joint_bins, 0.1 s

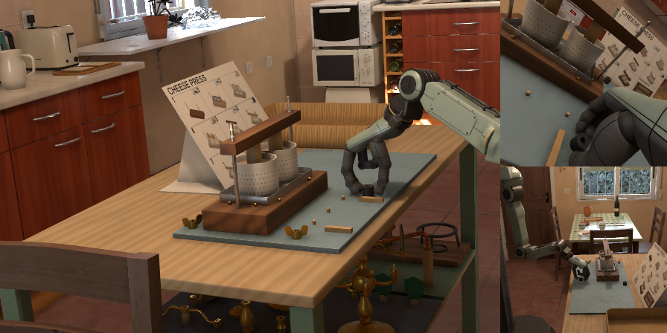R joints 37 1 111 13 -76 -20, 503 -238 35, 0 0 -100, 96 -27 0, 35, tips 20 28 149, 31 83 150, 8 83 150, -13 49 79. Torso joints 666. Base. Camera 87 1520 574, 36 -90 -25, -93 -35 -8

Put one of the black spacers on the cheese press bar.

128 128 128 128 128 128 59 128 129 128 128 127 128 128 127 128 128 128 128 128 128 128 128
